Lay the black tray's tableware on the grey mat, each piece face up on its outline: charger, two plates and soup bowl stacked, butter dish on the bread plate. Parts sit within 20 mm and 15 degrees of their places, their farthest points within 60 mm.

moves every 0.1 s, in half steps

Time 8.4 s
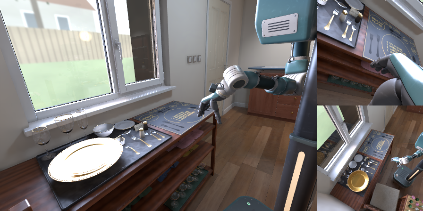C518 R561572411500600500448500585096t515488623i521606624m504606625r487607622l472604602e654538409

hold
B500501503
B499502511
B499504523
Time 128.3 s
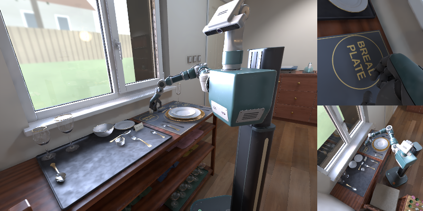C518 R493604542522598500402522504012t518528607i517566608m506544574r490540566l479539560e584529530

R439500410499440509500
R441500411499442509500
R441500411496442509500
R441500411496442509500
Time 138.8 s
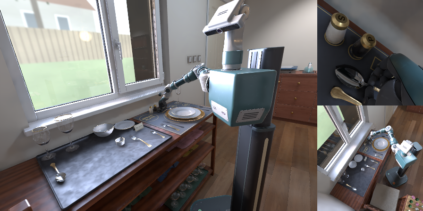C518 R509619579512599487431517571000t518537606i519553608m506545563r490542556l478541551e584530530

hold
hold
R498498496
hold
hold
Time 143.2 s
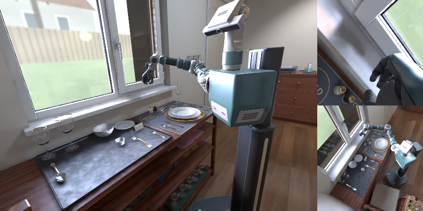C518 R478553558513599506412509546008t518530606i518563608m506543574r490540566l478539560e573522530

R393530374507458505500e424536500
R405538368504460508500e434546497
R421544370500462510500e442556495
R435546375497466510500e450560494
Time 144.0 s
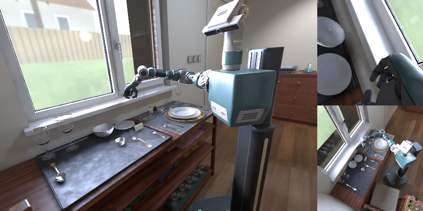C518 R449570513498600508400497502008t518530606i518563608m506543574r490540566l478539560e554538529

R498532447490488510500e491624481
R507536463490492510500e504628481
R515536479490498510500e516594484
R515520486494500508500e517554490
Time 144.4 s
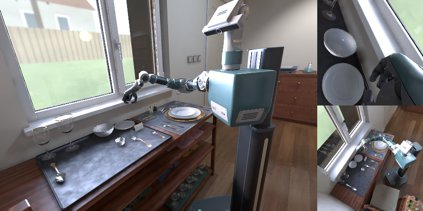C518 R449577504490600501401491496008t518530606i518563608m506543574r490540566l478539560e553557526

R509508487497500505500
R506506492498498503500
hold
hold
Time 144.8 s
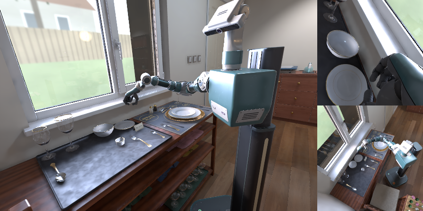C518 R450578502488599500401488495008t518530606i518563608m506543574r490540566l478539560e555561525

hold
R501514498t499496500i499504500
R501534498t499490501i499510500
R501560498t498489500i499512500
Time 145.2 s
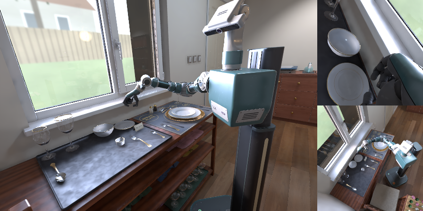C518 R450581502488599500401488495014t517526607i517567608m506543574r490540566l478539560e556562524

R501574498t499491500
R500582497i499505500
R500584497
R500584497500502503500
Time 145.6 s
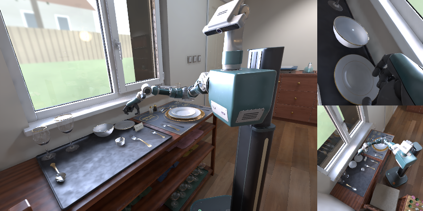C518 R449599502488599500401488495027t516518607i516577608m506543574r490540566l478539560e558570522

R500582500
R498578499
R494570498
R491554499
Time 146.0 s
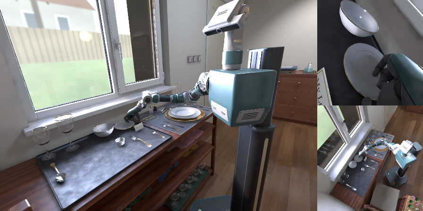C518 R448615503487599500401487496028t516518607i516577608m506543574r490540566l478539560e560578518

R488536499
R490518497
R490508497
R494500498
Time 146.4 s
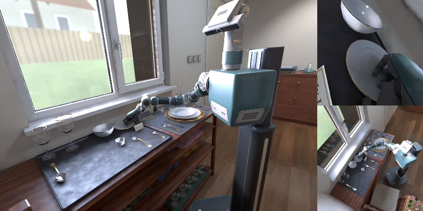C518 R445619503487599500401487496028t516517607i516577608m506543574r490540566l478539560e558580516

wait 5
R503498500
hold
hold
hold
R501498498t501505500i501495500
R500498497
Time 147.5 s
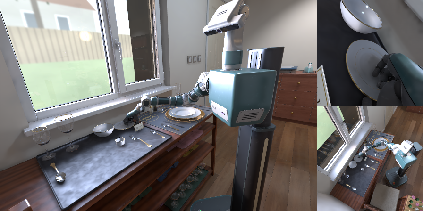C518 R445619503487599500401487496025t516519607i516574608m506543574r490540566l478539560e557580516

R497498498t501503500i501495500
Rt500498500i501495500
R497498498i500495500
R497498498i500495500
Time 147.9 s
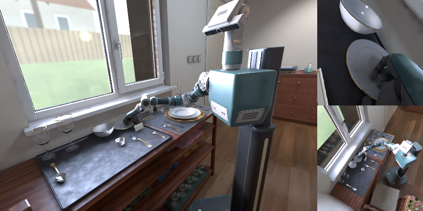C518 R444619503487599500401487496022t517519607i517568608m506543574r490540566l478539560e557581516

R497500498i500495500
R496500499i501495500
R496500499i501495500
R496500499i501495500
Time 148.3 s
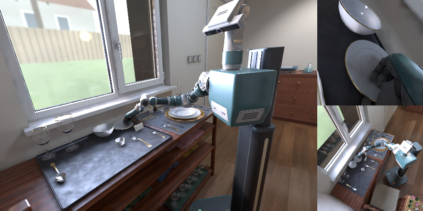C518 R443619503487599500401487496020t517518607i518563608m506543574r490540566l478539560e555581515

R497500498i500495500
R497500498i500495500
R495500497i500496500
R494500498i501496501
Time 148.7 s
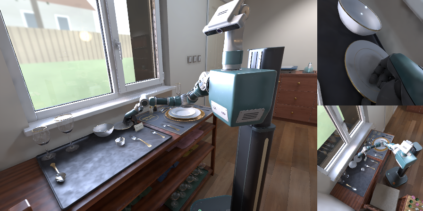C518 R442619503487599500401487496018t517517607i518558607m506543574r490540566l478539560e554581515

R494502498i500496501
R496502499i500496500
R497502498i500496500
R497502498i500496500
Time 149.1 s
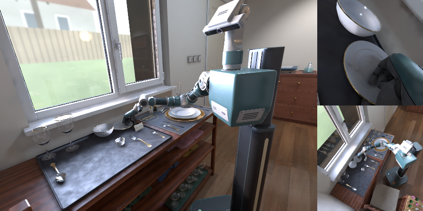C518 R441619503486599500401486496018t517517608i519555607m506543574r490540566l478539560e553581514

R497502498500500503500
R497502498501500506500t500505498i500498499
R497502498500500510500t500510497i501495497m500500498r500501498l501500498
R497502498500500514500t501513496i502492495m500500497r500500497
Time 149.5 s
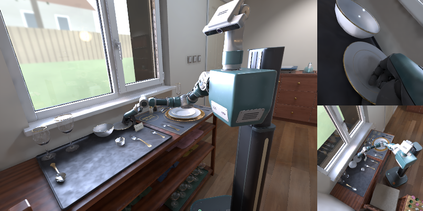C518 R439619502481598499402481496012t517522607i519554606m506543573r490540565l479539559e554582514

R498500499499500519500t500507498i501495498m500500497l501500497
R500500497499500519500t500501499i500499501m500500497r500500497
R500498497499500522500t499499499m500500497l500500498
R500496497501500523500t499500499i499499501r500501498l500501498
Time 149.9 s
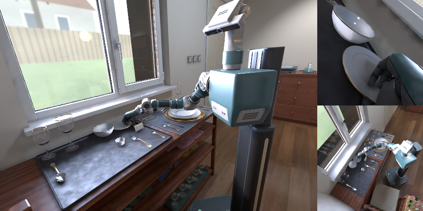C518 R438617502468595499405468496009t517524606i520552606m506543569r490540561l479539556e558585513

R498494499500500527500t500505499i500496500m500500498r500501498
R498490499499500529500i501495499l500501498
R501484496498498533500t501506498i501495498m500501498r500501498
R505476493499500536500t501506498i501493497
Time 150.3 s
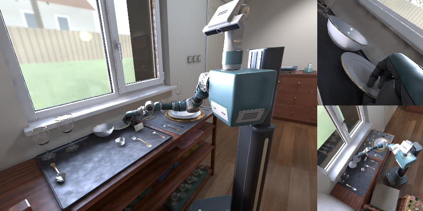C518 R437615502450587498413450496003t518528606i520549606m507544567r490541559l479540554e564589511

R510466490498500538500t500507498i501492496m500501498l500501499
R514458488498500538500t500507497i501491495r500501499l500501499
R520448482500500534500t500508497i501491494m500500498r500501498l500501498
R525440479499500529500t501507497i502490493
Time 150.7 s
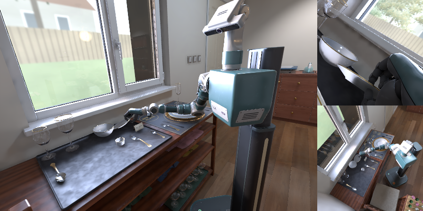C518 R439606500431572497428431497000t518533606i520548607m507545565r490542558l478541552e571595506

R529436474500500524500t500507497i502490492m500500498
R527436475499500522500t499507495r499501499l500500499
R522452479500500517500
R515466486499500512500
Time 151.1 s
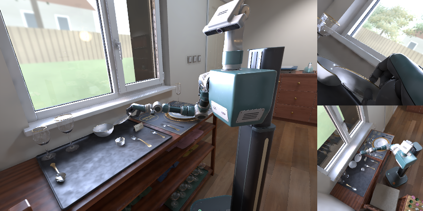C518 R444595495422562497438422497000t519533607i520548607m507545563r490543556l478542551e577599502

R507484493
hold
R503496500
hold
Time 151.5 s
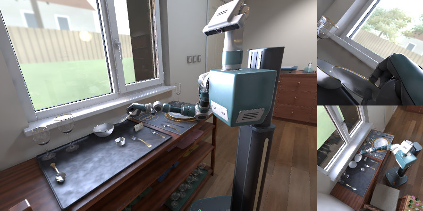C518 R444594495421562497438421497000t519533607i520548607m507545563r489543556l478542551e578600501

hold
R502486497
R504470498
R504442501
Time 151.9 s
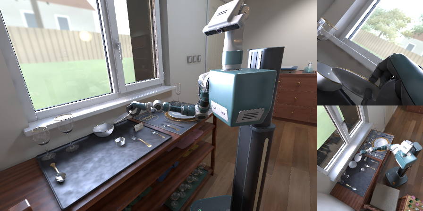C518 R445590495421562497438421497000t519533607i520548607m507545563r489543556l478542551e577599501

R506420502
R509398504500502503500
R516390509
R526398521499506502500
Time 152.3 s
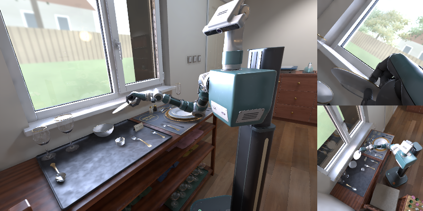C518 R446570497421561498439421498000t518533607i520548607m507545563r489543556l478542551e574596505

R540416533500508500500
R560446550500516500500
R573466562502522501500
R579486569500530500500
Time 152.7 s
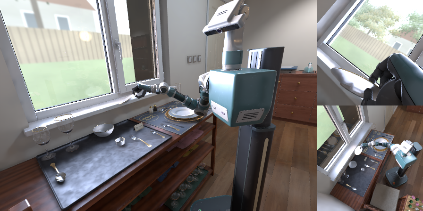C518 R458560508421561507439421505000t518533607i520548607m507545563r489543556l478542551e580595506

R577492567500534500500
R572500561500540500500
R564506555502542501500
R555522547500540500500
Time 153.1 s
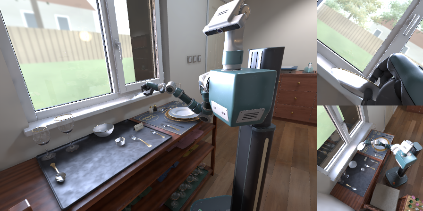C518 R472561521426561528443421521000t518533607i520548607m507545563r489543556l478542551e585602496

R547542541500538500500
R540568533500534500500
R533588526502532501500
R528602523500528500500
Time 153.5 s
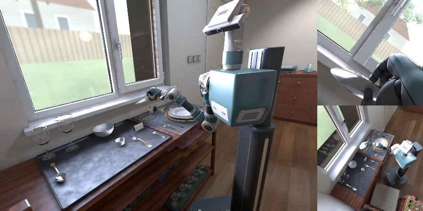C518 R480575529434561544450421534000t518533607i520548607m507545563r489543556l478542551e587612478

R525608520500526500500
R520606520498522496500
R517598514494516491500
R510584510488510486500t498507494i503489491r500500499
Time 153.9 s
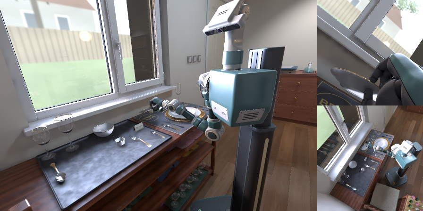C518 R484597533443565550451424543000t518533607i520548607m507545563r489543556l478542551e588618459

R507572505482506480500
R502560501477504474500
R500552500474500471500i502490492e497492549
R497548500470500469500e500486572
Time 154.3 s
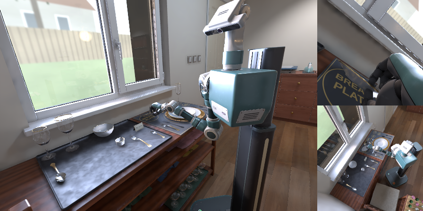C518 R485609533456581539441441555000t518533608i520548607m507545563r490543556l478542551e587618461

R499546502470500469500e495484573
R500538500474500471500
R498530499477500474500
R498520499484500481500
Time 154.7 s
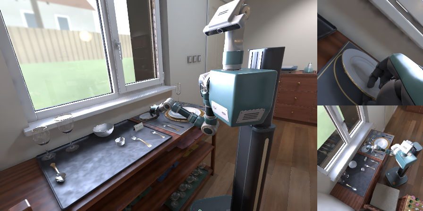C518 R485617533473593525432463563001t518531610i520548604m507545563r490543556l478542551e585615472

R498512499489500487500t498510491i501491496
hold
R501500498
R501500498498500499500t499511490i501493499
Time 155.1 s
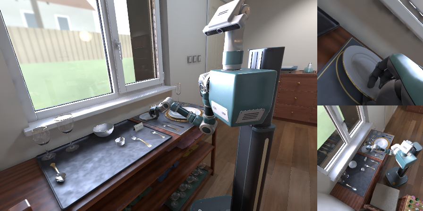C518 R485618533476595522431468564000t517531610i521547603m507545563r490543556l478542551e583615475

hold
hold
R502498497t499506496i500496500
Rt499500500i500499500
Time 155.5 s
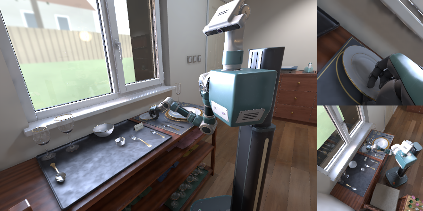C518 R485618533476595521431468565000t517530610i521547603m507545563r490543556l478542551e583615475

R502498497t500499500i500500501
R502498497t501498499i499502500
R505498496t501498499i500503501
R506498495t501497499i500504501
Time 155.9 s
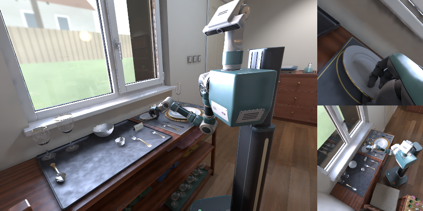C518 R486618532477595521430469565004t518528610i521549603m507545563r490543556l478542551e583615475

R506496495t500494498i499515503m500499504r500498503l501498502
R503496495t499489497i497520503m500499507r500497504l501497503
R503496495t498485496i497521503m500498507r500498505l500499504
R503496495t497485498i497514502m500500506r501498504l500500503
